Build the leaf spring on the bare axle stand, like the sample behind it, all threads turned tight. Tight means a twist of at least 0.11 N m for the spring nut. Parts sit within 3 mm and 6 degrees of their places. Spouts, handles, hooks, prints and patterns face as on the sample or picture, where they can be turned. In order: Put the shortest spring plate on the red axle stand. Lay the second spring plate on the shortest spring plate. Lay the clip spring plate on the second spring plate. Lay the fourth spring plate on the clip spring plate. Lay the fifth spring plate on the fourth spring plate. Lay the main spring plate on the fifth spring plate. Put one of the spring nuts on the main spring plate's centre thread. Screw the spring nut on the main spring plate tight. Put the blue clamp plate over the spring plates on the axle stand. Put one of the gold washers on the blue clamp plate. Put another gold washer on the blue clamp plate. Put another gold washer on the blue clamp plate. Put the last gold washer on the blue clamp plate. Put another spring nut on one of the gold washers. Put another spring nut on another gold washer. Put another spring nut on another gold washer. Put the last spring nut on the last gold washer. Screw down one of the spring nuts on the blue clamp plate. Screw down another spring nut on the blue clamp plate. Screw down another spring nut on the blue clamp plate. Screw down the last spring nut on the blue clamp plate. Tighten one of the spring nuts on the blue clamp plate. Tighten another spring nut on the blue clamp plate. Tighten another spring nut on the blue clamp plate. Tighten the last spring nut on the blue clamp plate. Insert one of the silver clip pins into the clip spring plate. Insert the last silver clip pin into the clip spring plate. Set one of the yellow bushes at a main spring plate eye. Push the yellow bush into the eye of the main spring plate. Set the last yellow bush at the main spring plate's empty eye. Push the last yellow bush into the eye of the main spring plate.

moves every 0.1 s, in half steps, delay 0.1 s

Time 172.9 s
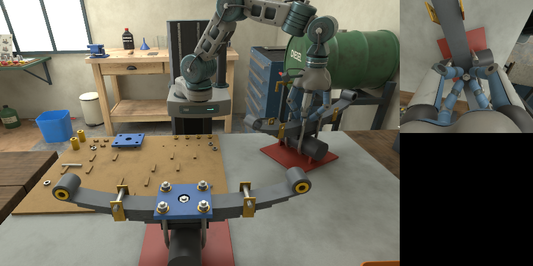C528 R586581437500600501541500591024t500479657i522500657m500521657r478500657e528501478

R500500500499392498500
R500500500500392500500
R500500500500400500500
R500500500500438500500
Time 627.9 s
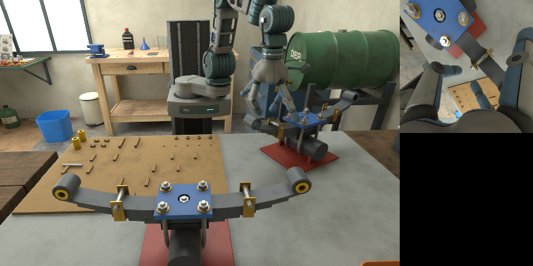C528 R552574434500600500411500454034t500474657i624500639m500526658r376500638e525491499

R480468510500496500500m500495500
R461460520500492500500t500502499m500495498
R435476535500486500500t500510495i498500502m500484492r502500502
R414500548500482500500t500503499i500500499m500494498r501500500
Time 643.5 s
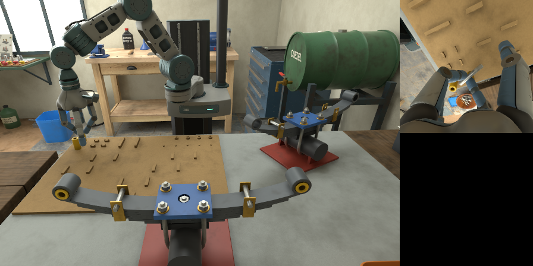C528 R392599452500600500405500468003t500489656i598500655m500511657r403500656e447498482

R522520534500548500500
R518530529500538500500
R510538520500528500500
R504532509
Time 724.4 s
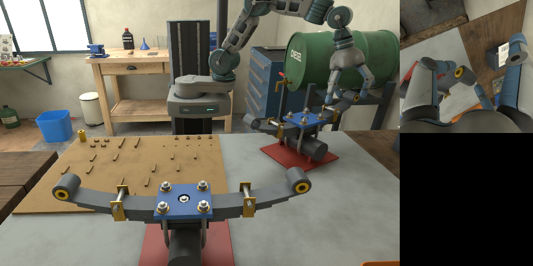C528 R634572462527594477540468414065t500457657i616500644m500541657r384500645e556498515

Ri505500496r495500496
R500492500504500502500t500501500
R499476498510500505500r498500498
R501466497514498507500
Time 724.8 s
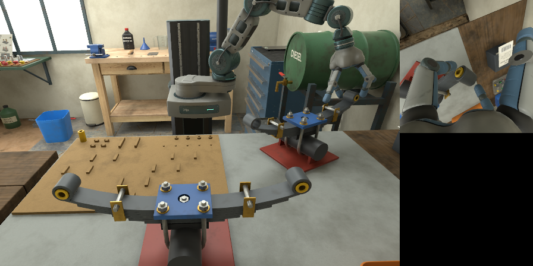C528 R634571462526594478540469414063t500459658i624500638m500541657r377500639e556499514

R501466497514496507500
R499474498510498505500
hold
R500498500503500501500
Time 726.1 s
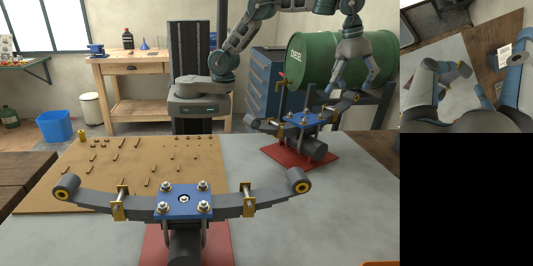C528 R634563462522597488543480412062t500459658i624500638m500541657r376500638e558501508

hold
R491500501t500512500m500489500
R480502499498498501500
R457504497t500511500m500489501e476482518
R436508493498496504500m500496500
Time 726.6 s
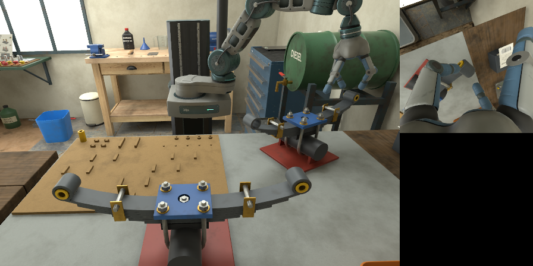C528 R631564462521597488544479412044t500469658i624500638m500532657r376500638e557500508

R415510493498494504500
R400512488499494506500t500505498i499500501m500493497r501500501
R393512488499494506500t500501500i500500499m500498500r500500499
R391514489497494507500
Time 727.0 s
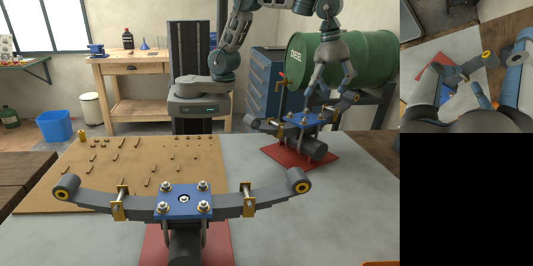C528 R609567460519597487548479415032t500475657i623500639m500526656r377500639e542493515

R392514491497494507500t500498501i501500499r499500499
R391514489498494508500
R391514489498494508500
R391514489498494508500e460494530
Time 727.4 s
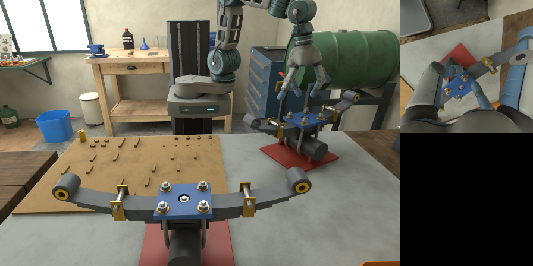C528 R589569458516598486553479418036t500473658i624500638m500528657r376500638e533490520

R391514489500494507500e465496530
R393514488499494506500
R391514487497494507500
R391512489498494508500
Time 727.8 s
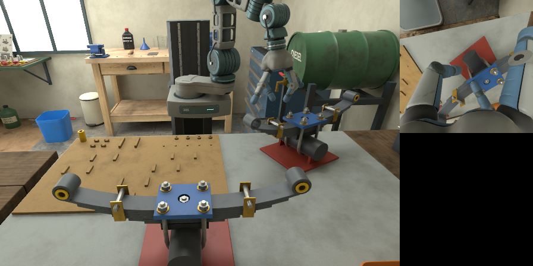C528 R565573456514598485557480421036t500473658i624500638m500528657r376500638e524489526

R392512491498494508500
R393514488500494507500
R391514489500492507500
R392514491500492507500
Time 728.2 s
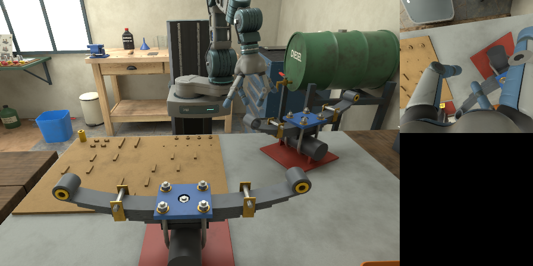C528 R542576454510598484562482424036t500473658i624500638m500528657r376500638e519490531

R391514494497494507500e503508505
R391514494497494507500e510506501
R392514496498494508500e518502488
R391514497500494507500e525496477
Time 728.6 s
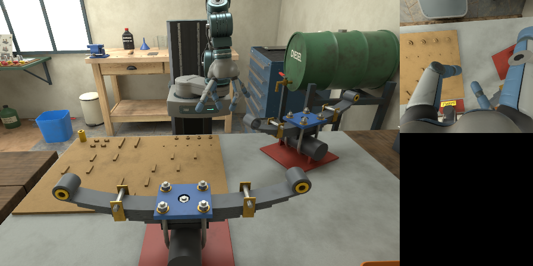C528 R515579453506598483568483429036t500473658i624500638m500528657r376500638e520492531

R391514501500494507500e523494466
R392512503498494508500e513490458
R392512505498494508500e503490453
R392512505498494508500e489492450
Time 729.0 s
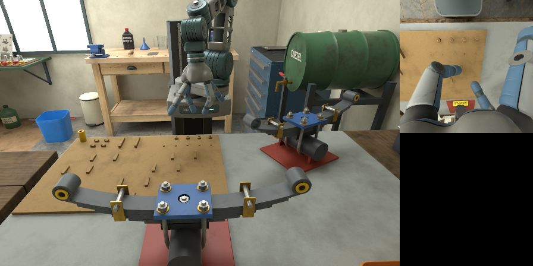C528 R495581453504598482572485432036t500473658i624500638m500528657r376500638e523490525

R391514508500494507500e475494450
R388514508500494507500
R388514508499494506500
R392512510497494507500
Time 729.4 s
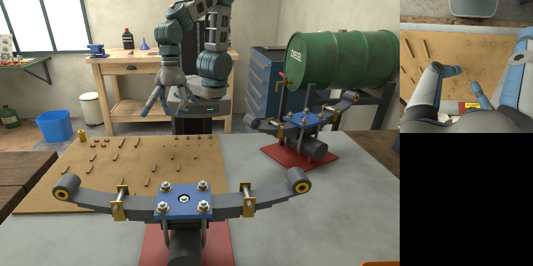C528 R471585455501598482576488436036t500473658i624500638m500528657r376500638e518489514

R392512510498494508500
R392514510500494507500
R392514510500494507500
R392512510498494508500
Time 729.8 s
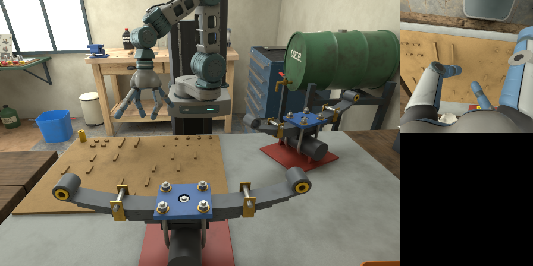C528 R448587457497598481579490440036t500473658i624500638m500528657r376500638e506489503

R392512510497494507500
R392514510499494506500
R392514510500494507500
R392512510500494507500
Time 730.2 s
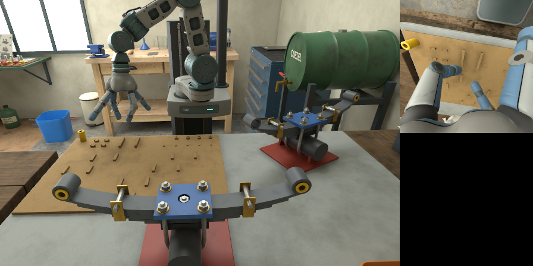C528 R424590460494598480582493444036t500473658i624500638m500528657r376500638e488490497

R392512510500494507500
R392514510498494508500
R395514511498494508500e419524493
R399512510499494506500e423530495
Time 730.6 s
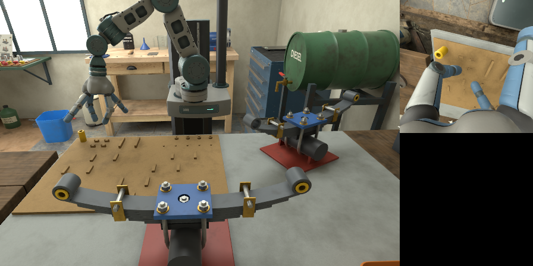C528 R398594463490597479586498449036t500473658i624500638m500528657r376500638e465495493

R413510509499496506500
R431508507499496506500
R454504503
R475502502
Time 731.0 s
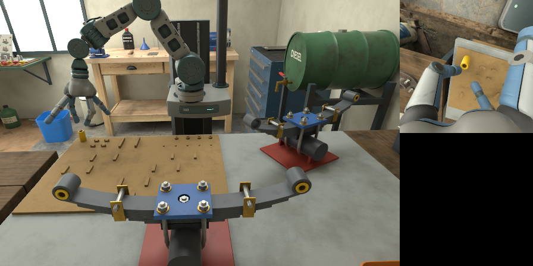C528 R384595464489597479587499451036t500473658i624500638m500528657r376500638e454499493

R491500501499500503500
hold
hold
R500500500
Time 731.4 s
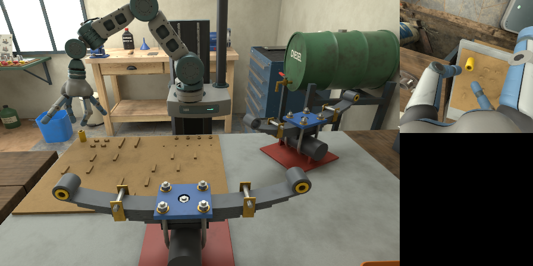C528 R382596464488597478588500452036t500473658i624500638m500528657r376500638e452500493

hold
hold
R500516500
R500532500
R503542501
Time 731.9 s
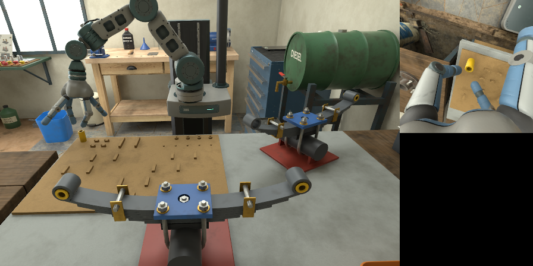C528 R382598464488597478587500452036t500473658i624500638m500528657r376500638e451500493

R503540501
R500534500
R498526501
R500514500
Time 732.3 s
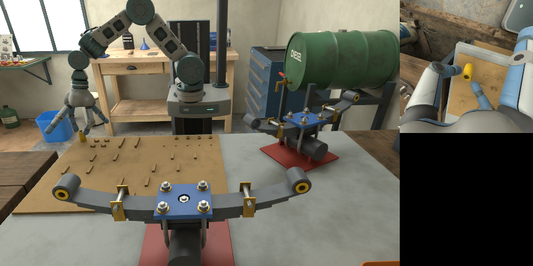C528 R382606464488597478588500452036t500473658i624500638m500528657r376500638e448502492

hold
hold
hold
Rt500505500m500495500
hold
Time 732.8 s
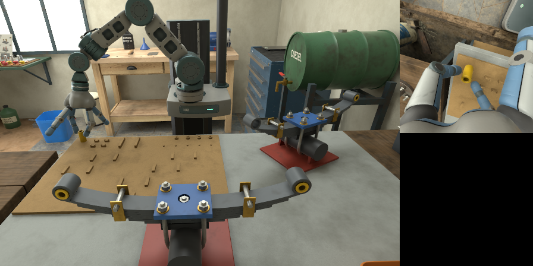C528 R382607464488597478587500452036t500473658i624500638m500528657r376500638e447503492

Rt500506500m500495500
Rt500506500m500495500
Rt500505500m500495500
Rt500506500m500495500
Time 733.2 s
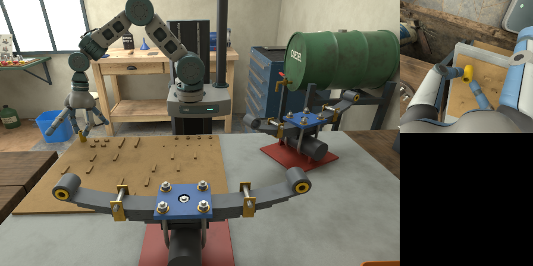C528 R382607464488597478587500452023t500480658i624500638m500522658r376500638e447503492

Rt500502499m500497499
Rt500505497i497500503m500492496r503500503
Rt500509495i493500506m500486492r507500506
Rt500510495m500484492
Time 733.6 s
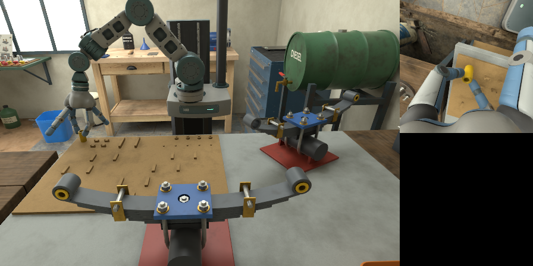C528 R382607464488597478587500452019t500482658i623500639m500521658r377500639e447503492

Rt500510495i493500506r507500506
Ri493500505r507500505
Rt500507497i493500505m500490496r507500505
Rt500504498i493500505m500494497r507500505
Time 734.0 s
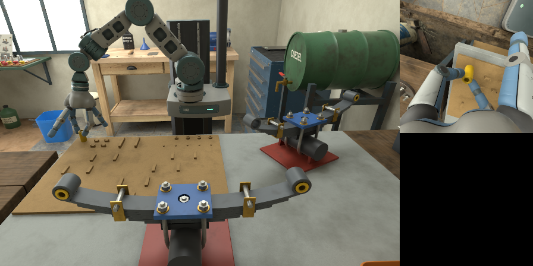C528 R382607464488597478587500452018t500483657i615500646m500520657r385500646e447503492

Ri493500505m500493497r507500505
R500500500502500499500i493500504r507500504
R497500495510500494500i497500502r503500502
R494498490520500490500
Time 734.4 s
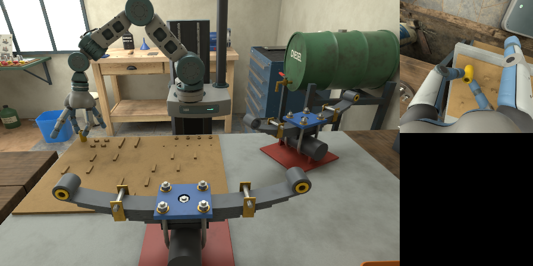C528 R382607464489597480587500451019t500482657i607500651m500521657r393500651e447503492

R491498487526500485500i498500501r502500501
R493498485528500484500i499500501m500491496r502500501
R490500485531500485500t500506498i498500501m500490496
R492502484531500485500t500505498i498500501m500491496r502500501
